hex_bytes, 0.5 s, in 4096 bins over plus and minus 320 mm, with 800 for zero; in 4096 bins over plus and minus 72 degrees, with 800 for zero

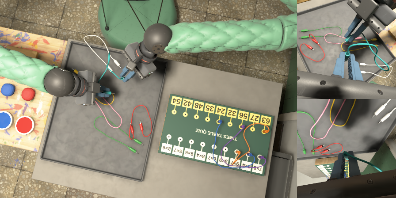R -161 995 151, 53 85 -2, 3 0 100, 11. L -84 934 197, -53 76 -38, -58 0 82, 10. Base. Camera 1137, 0 99 13, 100 0 0

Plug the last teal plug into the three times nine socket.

5936837FB5F085448DFFF6FE61D6B081D8557E4FF08008007FE
